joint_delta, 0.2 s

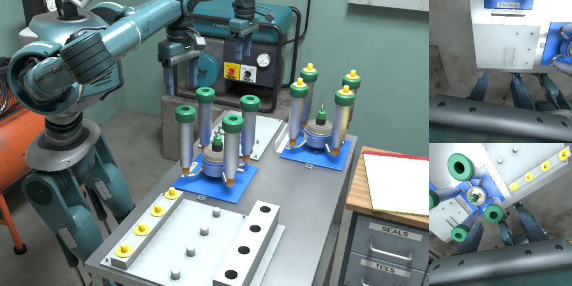R joints 123 39 -94 109 -60 97 -77, 373 -129 315, 1 1 -100, -52 -86 -1, 72. L joints 112 50 -94 92 105 -101 19, 478 271 272, 1 -1 -100, -40 -92 1, 42. Torso joints 447. Base. Camera 650 -1209 783, -15 86 -49, 98 18 2

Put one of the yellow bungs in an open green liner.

R503551497521496516474500 L499500500500499501500500 T501
